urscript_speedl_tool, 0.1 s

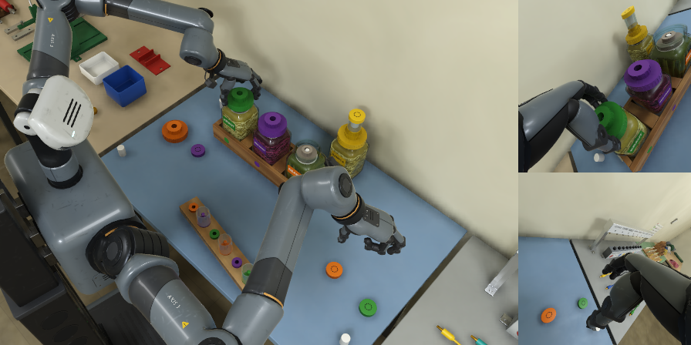R 239 956 525, -1 100 -1, 99 1 -15, 85, tips 17 -4 124, 28 97 125, 6 98 124, -13 40 66. L -38 1035 1016, 0 100 0, -92 0 -38, 71, tips 17 -3 124, 27 -90 125, 6 -90 124, -14 -43 57. Base. Camera 1207, 1 81 59, 100 -1 0

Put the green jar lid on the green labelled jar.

speedl(in_tool([0.000, 0.000, 0.000, 0.00, 0.00, 0.00]), a=5) # right
rq_move(29) # right
set_thumb([0.000, 0.000, 0.000]) # right
set_index([0.000, 0.000, 0.000]) # right
set_middle([0.000, 0.000, 0.000]) # right
set_ring([0.000, 0.000, 0.000]) # right
speedl(in_tool([0.000, 0.000, 0.000, 0.00, -0.01, 0.03]), a=5) # left
rq_move(64) # left
set_thumb([0.001, 0.028, 0.001]) # left
set_index([0.000, -0.016, 0.001]) # left
set_middle([0.000, -0.016, 0.000]) # left
set_ring([-0.001, 0.010, 0.000]) # left
set_base([0.000, 0.000, 0.00])
